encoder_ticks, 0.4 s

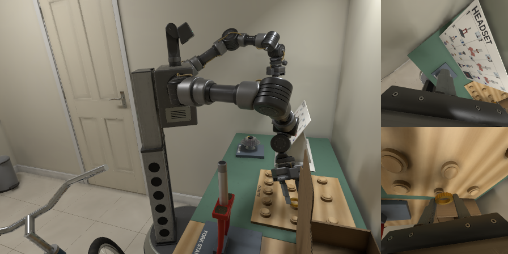R joints 95 46 -133 105 -79 -26 -121, 448 -518 835, 5 -55 -83, 100 8 1, 42. L joints 123 2 -131 63 -70 47 -16, 631 140 1124, 0 0 -100, 30 -95 0, 0. Torso joints 738. Base. Camera 78 -1183 1390, 2 94 -33, 100 -5 -8
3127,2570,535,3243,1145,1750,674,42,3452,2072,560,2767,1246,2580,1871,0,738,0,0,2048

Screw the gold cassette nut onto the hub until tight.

3222,2478,502,3286,1147,1894,842,31,3455,2070,556,2761,1244,2587,1867,0,734,0,0,2048
